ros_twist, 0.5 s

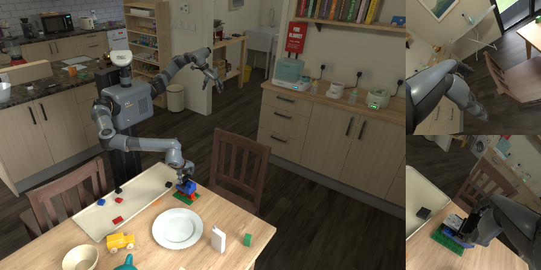R 647 -121 143, -1 0 -100, -10 100 0, 57, tips 17 11 124, 27 86 125, 6 84 125, -14 43 56. L 433 378 432, 1 0 -100, -97 -26 -1, 96, tips 17 13 122, 29 -106 123, 6 -107 125, -18 -107 121. Base. Camera 1450 -943 1106, -54 66 -52, 77 64 0

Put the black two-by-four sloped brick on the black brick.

right_twist: {linear: {x: 0.000, y: 0.000, z: -0.012}, angular: {x: 0.00, y: 0.00, z: 0.03}}
right_gripper: {position: 0.043}
right_thumb: {thumb_x: 0.000, thumb_y: 0.000, thumb_z: 0.000}
right_index: {index_x: 0.000, index_y: 0.000, index_z: 0.000}
right_middle: {middle_x: 0.000, middle_y: 0.000, middle_z: 0.000}
right_ring: {ring_x: 0.000, ring_y: 0.000, ring_z: 0.000}
left_twist: {linear: {x: 0.000, y: 0.000, z: 0.000}, angular: {x: 0.00, y: 0.00, z: 0.00}}
left_gripper: {position: 0.096}
left_thumb: {thumb_x: 0.000, thumb_y: 0.000, thumb_z: 0.000}
left_index: {index_x: 0.000, index_y: 0.000, index_z: 0.000}
left_middle: {middle_x: 0.000, middle_y: 0.000, middle_z: 0.000}
left_ring: {ring_x: 0.000, ring_y: 0.000, ring_z: 0.000}
cmd_vel: {linear: {x: 0.000, y: 0.000}, angular: {z: 0.000}}
